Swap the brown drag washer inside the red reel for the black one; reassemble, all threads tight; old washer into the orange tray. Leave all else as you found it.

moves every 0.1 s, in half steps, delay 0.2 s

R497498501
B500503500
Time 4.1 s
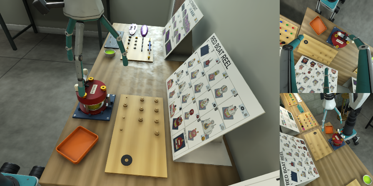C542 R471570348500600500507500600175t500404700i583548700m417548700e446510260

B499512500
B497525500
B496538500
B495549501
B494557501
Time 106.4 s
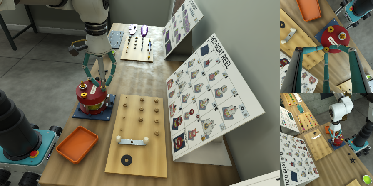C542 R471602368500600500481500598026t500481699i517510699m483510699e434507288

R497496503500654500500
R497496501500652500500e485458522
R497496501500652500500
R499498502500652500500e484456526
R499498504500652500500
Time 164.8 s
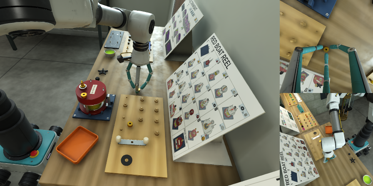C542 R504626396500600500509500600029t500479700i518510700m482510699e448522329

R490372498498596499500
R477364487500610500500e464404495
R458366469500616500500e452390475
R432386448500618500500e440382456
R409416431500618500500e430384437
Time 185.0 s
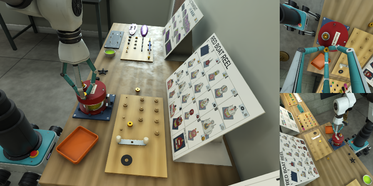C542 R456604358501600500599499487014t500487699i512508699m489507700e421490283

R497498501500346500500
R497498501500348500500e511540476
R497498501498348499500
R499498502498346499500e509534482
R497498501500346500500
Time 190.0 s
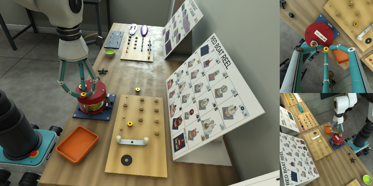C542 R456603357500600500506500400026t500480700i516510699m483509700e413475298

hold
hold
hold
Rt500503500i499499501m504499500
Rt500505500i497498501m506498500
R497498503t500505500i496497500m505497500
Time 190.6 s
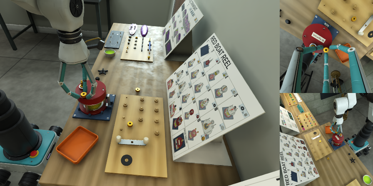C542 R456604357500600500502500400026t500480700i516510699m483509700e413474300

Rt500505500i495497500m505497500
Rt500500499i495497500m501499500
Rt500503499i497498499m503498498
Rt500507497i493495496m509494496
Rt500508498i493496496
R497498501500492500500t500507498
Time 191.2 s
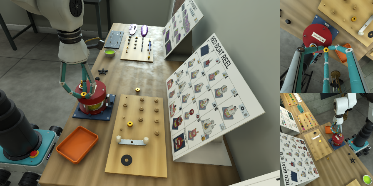C542 R456604357500600500502500400015t500485699i512507700m489507700e413474300

R497498501498452499500m508495497
R497498501498404499500
R497498501500366500500e527554440
R497498501500352500500
R497498501500348500500t500507498i491495497m509494497e523556445
R497498501500348500500t500508498i490494497
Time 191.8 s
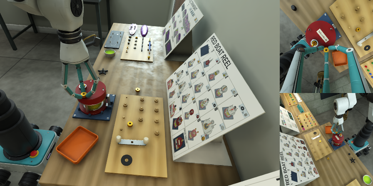C542 R456604357500600500553500415015t500485699i512507699m489507700e417481291

R497498501500346500500i489493496m511493496e521554457
R497498501500346500500
R497498501500346500500m511492496e517548466
R497498501498346499500
R497498501498346499500e516546474
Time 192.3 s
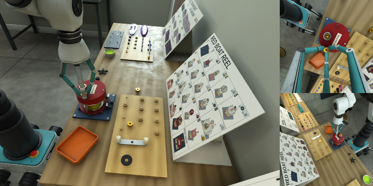C542 R456604358500600500600500509014t500486699i512507699m489507700e421492282

R498498499498346499500e512540475
R500498500500348500500
R500498500499348502500
R499498502499348502500e513542482
R499498502498346499500
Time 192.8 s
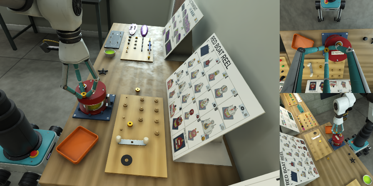C542 R456604358501600500546500589014t500487699i512507699m489507700e423498278

R497498501500346500500e508532486
R497498501500346500500
R500498500500346500500e506530485
R499498502500346500500
R497496501500346500500i489495496m512492495e506528490
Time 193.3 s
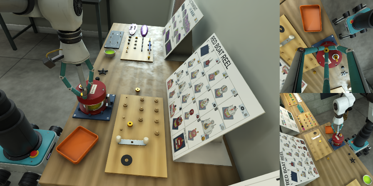C542 R456604357500600500433500574014t500486699i512507699m488507700e426508274

R497496501500346500500
R499494502500346500500e504522491
R497490501501354498500
R499482502501396498500
R497476503
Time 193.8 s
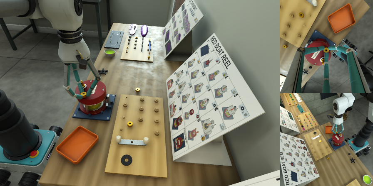C542 R456604357499600500401499484014t500486699i511507699m488507700e427512273

R499480504500480500500
hold
hold
hold
R500462504
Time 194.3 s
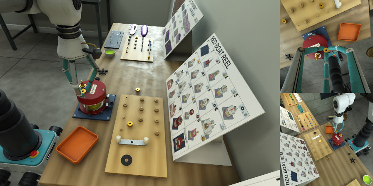C542 R456600357500600500419500441014t500486699i511507699m488507700e427513272

R506432511e491466512
R536430541
R566454573498500499500
R593480598
R606492609e563504616
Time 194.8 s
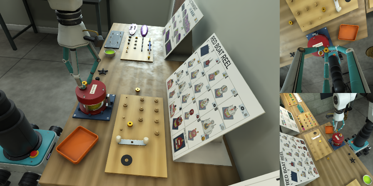C542 R461591362500600500419500441014t500486699i511507699m488507700e428508278

R605496611
R606496609i491494497m513493495
R606500609
R607502607e539528633
R603514606i489495496m512492495e533538637
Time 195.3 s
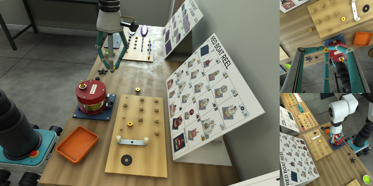C542 R482590382499600499419499441014t500486699i512507699m489507700e439509299

R598532602e526546639
R584568588e523566624
R567598571e517576601
R543622544e515582566
R523628524e512578535
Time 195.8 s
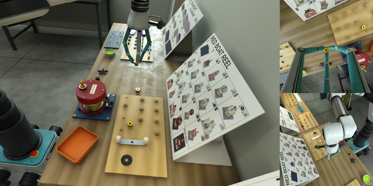C542 R504600404499600499419499441014t500486699i512507699m489507700e447521332

R507610509e510564514
R501580503
R499544502
hold
hold
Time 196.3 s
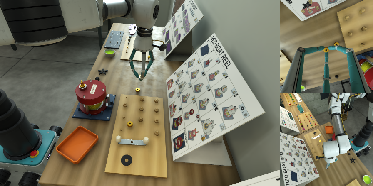C542 R507621407500600500419499441014t500486699i512507699m489507700e449533337

hold
hold
R497520501
R497540501
R497544501
R497530501
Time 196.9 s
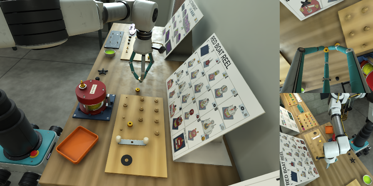C542 R507623407500600500419500441014t500486699i512507699m489507700e449535337

R497512501
R497506501
hold
hold
hold
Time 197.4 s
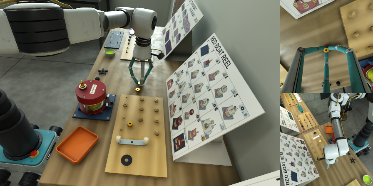C542 R507629407500600500419500441014t500486699i512507699m489507700e450538337

Rt500504499i494498498m506495498
Rt500499500i499500500m500500501
Ri501500500m499500500
Rt500498500i501501500m499501500
Rt500498500i502501500m499501499
Rt500497500i502501500m498501500
Rt500497500i504502500m496502500
Rm496501500
hold
Rm499500499
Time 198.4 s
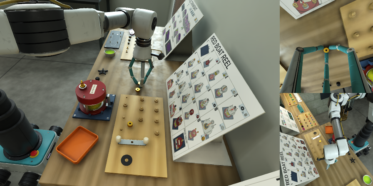C542 R507629407500600500419500441025t500481700i516510700m484510700e450538337

R497494501
R497490501
R497484501
R497478501
R497478501e499488504
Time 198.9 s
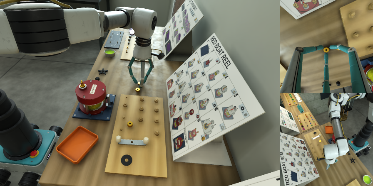C542 R507628407500600500419500441027t500481700i517510700m483510699e450537336

hold
hold
hold
hold
R497462503500496500500t500494500i504502500m495503500
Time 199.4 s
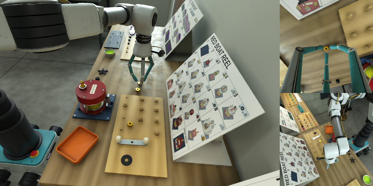C542 R507625407500600500419500441027t500481700i517510700m483510699e449535336

R497426503500492500500t500488500i509505500m491505500
R494384500500486500500t500485500i513507500m487508500e493444497
R486366492500484500500t500484500i515508500m486508500e490432488
R470362478500482500500t500484500i515509500m485509500e486422463
R449374461500482500500t500484500i515509500m485509500e485424434
R423402438499480502500t500484500i515509500m485509500
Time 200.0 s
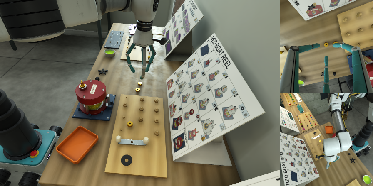C542 R506610407500600500423500436060t500463700i531518700m469518699e448527335

R403432422499482502500t500483500i515508500m485508500
R389462410499482502500t500484500i514508500m486508500
R384482406499482502500e469472368
R382494406499482502500e464478375
R382500406499482502500i501501499e458484379
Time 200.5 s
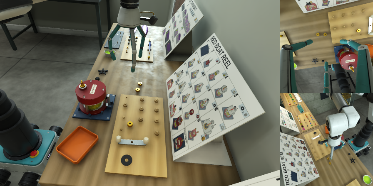C542 R489590392501600500433501426121t500433700i558533700m442533700e443512308

R383502408499482502500e455494382
R390506413499482502500e455500395
R414512433499486504500e465506423
R440518456499490504500
R469516480
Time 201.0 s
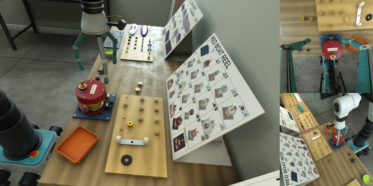C542 R465591373501600501443501418125t500431700i560535699m440535700e433510285

hold
hold
hold
hold
hold
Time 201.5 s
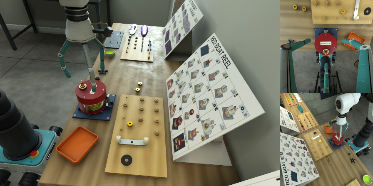C542 R460593368500600500446500416125t500431700i560535699m440535700e432511282

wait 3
R497508503
R497520503
R497540503
R497554503
R497564503e511532498
R497564503e509530499
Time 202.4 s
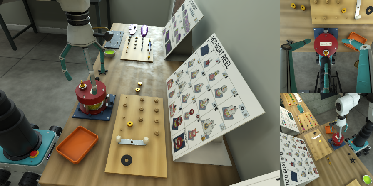C542 R459598369500600500446500416125t500431700i560535699m440535700e433513282

R499550502
R497534501
R499518502
R497510501
hold
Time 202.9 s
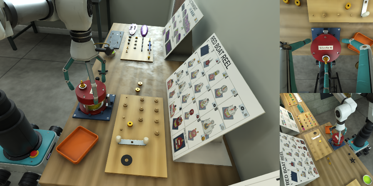C542 R459609369499600500446500416125t500431700i560535699m440535700e435518282

hold
hold
Rt500502500i497498500m502499500
Rt500504500i495497500m504497500
Rt500504500i495497500
Rt500504500i495497500m504497500
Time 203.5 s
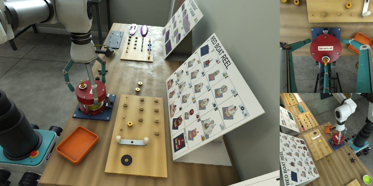C542 R459610369500600500446500416122t500432700i558534699m441534700e435519282

Rt500504500i495497500m504498500
Rt500504500i495497500m505498500
Rt500505500i495497500m505498500
Rt500501500i498499500m501499500
Rt500506500i491495500m508495500
Rt500512500i484491500m515491500
Rt500515499i480488499m520488499
Rm519489499
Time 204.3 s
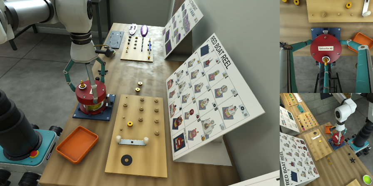C542 R459610368500600500446500416106t500439699i550529699m448530699e435519282

R499494504
R499490504t500514500
R499486504
R497480501
R497472501
R497452501
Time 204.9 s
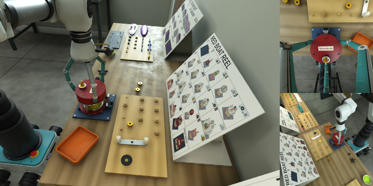C542 R459608369500600500446500416106t500439699i550529699m449530699e435518282

R499432504
R499418502e482460495
R500416506e485458505
R510426523
R522440549
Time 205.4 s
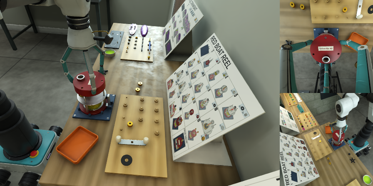C542 R459597369500600500446500416106t500439699i550529699m449530699e433514282

R541462582
R555480609e542494604
R562494624m518488499e545502622
R565500628e541506629
R564516623e538522626
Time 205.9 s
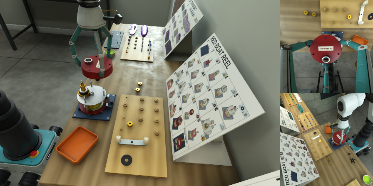C542 R467588382499600500446500416106t500439699i550529699m449530699e437509293

R559536615e531534615
R544574585e527552587
R528604556e525562552
R512624526e522568526
R503626510e520570510
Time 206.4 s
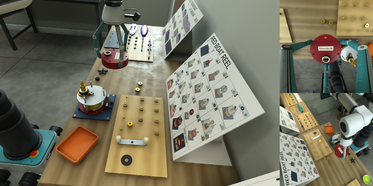C542 R479596405499600499446499416106t500439699i549529699m448530699e445513319

R499604502e514554503
R497574501e510542502
R497540501
hold
hold
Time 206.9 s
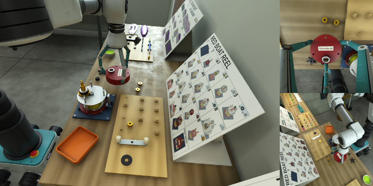C542 R480618407499600500446500416106t500439699i549529699m448530699e448526323

hold
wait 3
R499518502
R499538502
R497542501i482487498
R497530501
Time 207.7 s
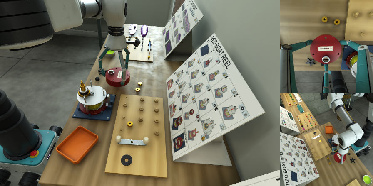C542 R480621407500600500446500416106t500439699i549529699m448530699e449528323

R497514501
R497506501
hold
R499500502
hold
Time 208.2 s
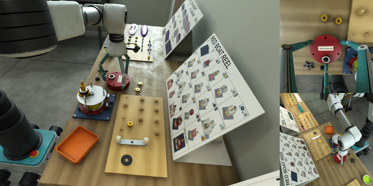C542 R480626407500600500446500416106t500439699i550529699m448530699e449531323

hold
Rt500507500i491494500m509494500
Rt500499500i500500501m500500501
Ri501500500m499500500
Rt500499500i501501500m499501500
Rt500498500i501501500m499501500
Rt500497500i502501500m498501500
Rt500494500i507504500m495503500
Rt500497501
Ri504502500
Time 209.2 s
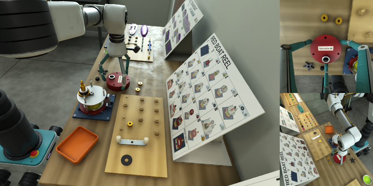C542 R480626407500600500446500416113t500435699i553531700m445531700e449531323

Rt500501500
R497496501
R497492501
R497474501
R497450501e494470498
R497444501e495468502
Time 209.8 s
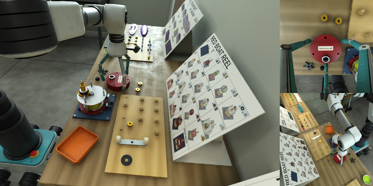C542 R480626407500600500446500416122t500433699i558534700m442534700e449530323

R499460502e496478500
R497482503e499496502
hold
hold
hold
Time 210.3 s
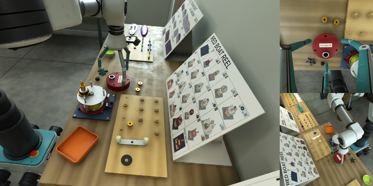C542 R480618407500600500446500416122t500433699i558534700m442534700e448526323

R497468501t500506500i495497500m504498500
R498436499t500512500i491494500m509495500
R492400493t500513500i490494500m510494500e487450484
R479384481t500512500i490494500m510494500e481436476
R466386459t500512500i490494500m510494500
R451400438t500512500i490494500m510494500
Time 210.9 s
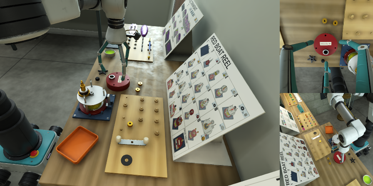C542 R480610406500600500446500416101t500444699i550528700m450529700e447522321

R436428416t500512500i489494500m510494500
R426454403t500512500i489494500m510494500e465468390
R419476394t500512500i489494500m511494500e461476389
R419490394t500512500i489494500m511494500e457486387
R420498396t500511500i489494500m511494500e455494393
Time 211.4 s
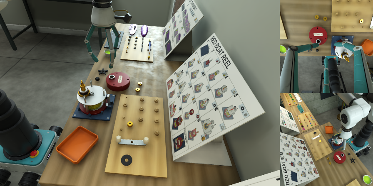C542 R470592393500600500446501416063t500464699i533519700m465520700e441510306

R427504406t500505500i495497500m510494500e456502402
R442512428t500503500i495497500m505497500
R460518455t500502499i497498499m502499499
R480516480t500507498i491495497m507496497
Rt500500501i499500500m501500500
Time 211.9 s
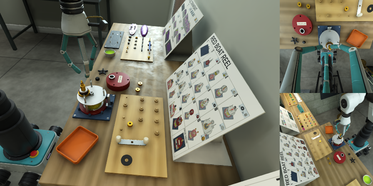C542 R454592371500600501446501416030t500479699i519511700m481511700e431509282

Rt500498501i502501501
hold
hold
hold
R497498501
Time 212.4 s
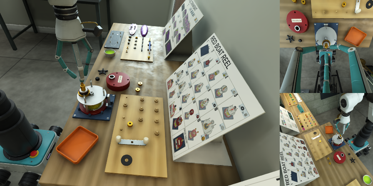C542 R452593369500600500446500416028t500479699i517510699m483510699e431509281

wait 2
R497518501
R497538501
R497554501
R497556501e510526497
R497544501e506520496
R497530503
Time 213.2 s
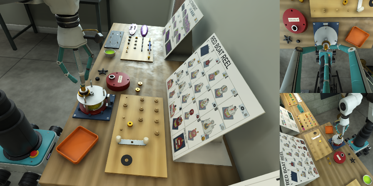C542 R452601369500600500446500416028t500479699i517510699m483510699e433514281

R499518502
R499510502
hold
hold
hold
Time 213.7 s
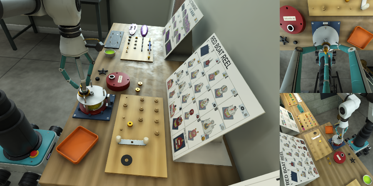C542 R452606369500600500446500416028t500479699i517510699m483510699e433515281

Rt500502500i498499500m502498500
Rt500504500i496498500m504497500
Rt500504500
Rt500504500i496498500m504498500
Rt500504500i496498500m504498500
Rt500504500i496498500m504498500
Rt500499500i496498500m504497500
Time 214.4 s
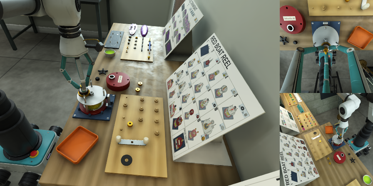C542 R452606369500600500446500416017t500485699i513507699m488507699e434515281

Rt500499500i501500500m500500499
Rt500505498i496497498m505497497
Rt500509497i492495496m510495496
hold
R497496501t500506499i494496498m507495498
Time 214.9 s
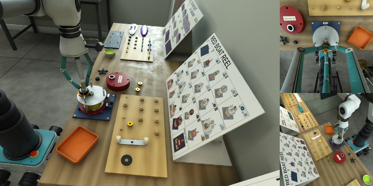C542 R452606369500600500446500416014t500485699i511506699m489506699e434515281

R497494501t500505499i495497498m505496498
R499490502i495497499
R499486502
R499480502
R497474501
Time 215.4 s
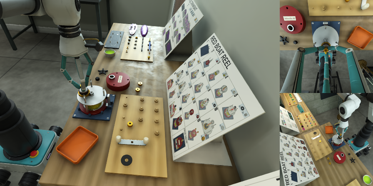C542 R452605369500600500446500416012t500486699i510506699m490506699e433515281

R497464501
R497456503
R497450503
R501450503
R522450498498504499500e489478496
